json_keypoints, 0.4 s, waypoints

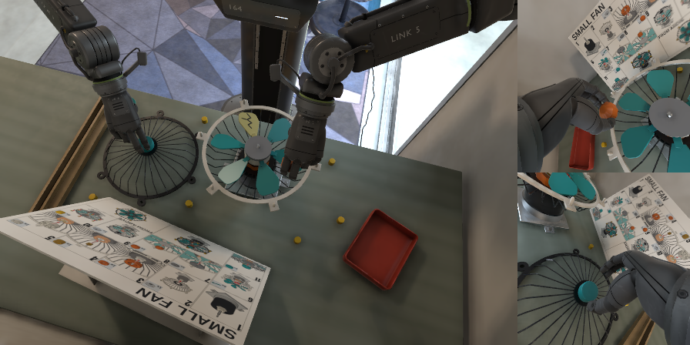R 480 -192 101, 0 0 -100, 81 58 0, 55, tips 12 5 104, 20 73 106, 5 73 105, -8 34 56, -18 33 50. L 507 157 196, -1 0 -100, -100 0 1, 22, tips 13 -23 104, 20 -59 105, 4 -56 105, -9 -36 47, -19 -35 43. Base. Camera 793 144 732, -42 -7 -90, -25 97 4
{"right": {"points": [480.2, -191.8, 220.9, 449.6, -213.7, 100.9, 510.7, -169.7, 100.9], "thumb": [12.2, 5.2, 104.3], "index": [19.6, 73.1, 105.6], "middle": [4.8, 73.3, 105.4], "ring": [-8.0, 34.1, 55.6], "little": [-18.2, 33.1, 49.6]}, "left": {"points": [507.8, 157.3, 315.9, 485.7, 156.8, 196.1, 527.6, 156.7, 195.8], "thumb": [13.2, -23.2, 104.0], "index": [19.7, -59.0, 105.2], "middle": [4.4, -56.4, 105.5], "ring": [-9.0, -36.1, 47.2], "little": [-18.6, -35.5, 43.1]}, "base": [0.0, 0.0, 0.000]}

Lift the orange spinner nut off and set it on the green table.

{"right": {"points": [480.0, -191.6, 220.8, 449.4, -213.7, 100.9, 510.5, -169.7, 100.8], "thumb": [12.1, 5.3, 104.3], "index": [19.6, 73.0, 105.7], "middle": [4.8, 73.8, 105.4], "little": [-17.3, 33.2, 49.9]}, "left": {"points": [544.2, 224.6, 292.9, 533.1, 233.6, 172.9, 554.4, 216.3, 172.8], "thumb": [14.0, -38.9, 99.1], "index": [18.7, -50.3, 103.2], "middle": [4.4, -49.6, 103.3], "ring": [-9.1, -36.4, 47.1], "little": [-18.3, -35.5, 43.0]}, "base": [-0.2, -0.2, 0.000]}
